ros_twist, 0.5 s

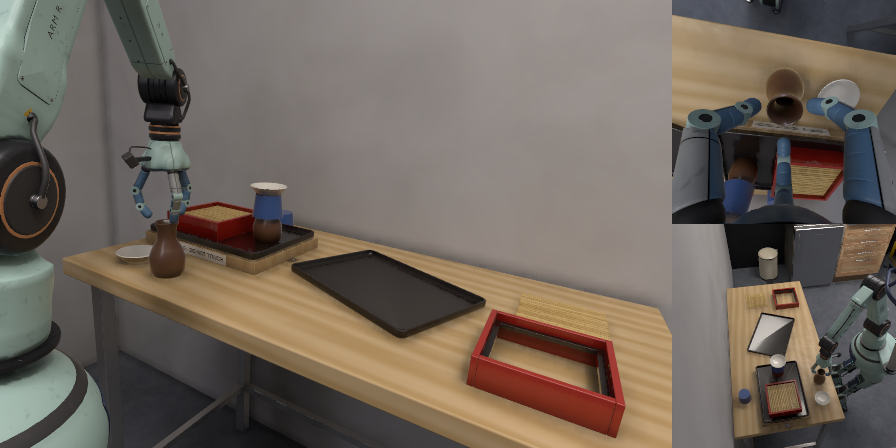R 327 225 137, 0 0 -100, 26 97 0, 59, tips 0 -38 147, 33 19 147, -33 19 147. Base. Camera -154 -539 355, 80 55 -25, 58 -81 8

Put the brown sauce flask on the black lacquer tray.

twist: {linear: {x: -0.002, y: 0.003, z: -0.069}, angular: {x: 0.00, y: 0.00, z: 0.00}}
gripper: {position: 0.024}
thumb: {thumb_x: 0.000, thumb_y: 0.024, thumb_z: -0.008}
index: {index_x: -0.028, index_y: -0.015, index_z: -0.012}
middle: {middle_x: 0.028, middle_y: -0.015, middle_z: -0.012}
cmd_vel: {linear: {x: 0.000, y: 0.000}, angular: {z: 0.000}}
